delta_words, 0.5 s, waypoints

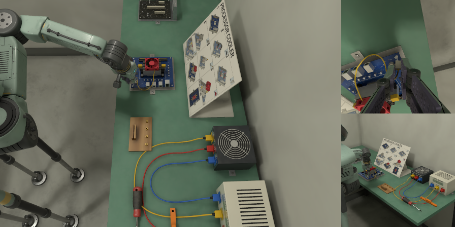R -140 879 652, 10 95 28, -95 0 33, 9. Camera 1745, 3 87 48, 100 -3 0

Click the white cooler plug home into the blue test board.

R right 12 down 6 tipaway 8 cw 56 tipright 8 close 2
